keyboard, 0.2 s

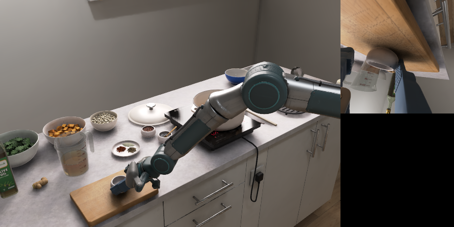R -211 762 883, -72 66 22, -29 0 -96, 90. Camera 808, -1 47 88, 100 3 0

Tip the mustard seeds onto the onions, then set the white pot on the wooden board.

> d2 r2 s2
